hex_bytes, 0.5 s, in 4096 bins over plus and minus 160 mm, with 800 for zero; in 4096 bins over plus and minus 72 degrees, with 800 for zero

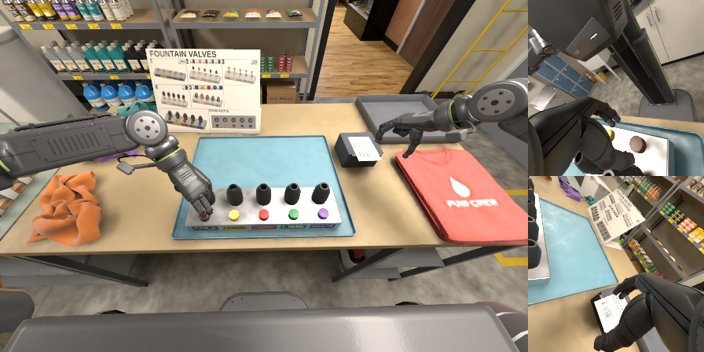R 348 355 368, 0 100 0, -58 0 82, 65, tips 12 0 104, 20 78 106, 6 78 105, -8 34 56, -18 33 50. L -164 414 220, 0 100 0, -74 0 67, 48, tips 13 -9 105, 20 -70 105, 6 -69 106, -9 -34 51, -18 -34 46. Base. Head -1 53. Camera 530, 0 80 60, 100 0 0

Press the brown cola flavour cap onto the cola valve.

7FB7FC8028008008002E18008008008008008008008008008008008008008008009B1B8F43E7328176656118017F480080080080080080080080180481D8037FC810800800800800800
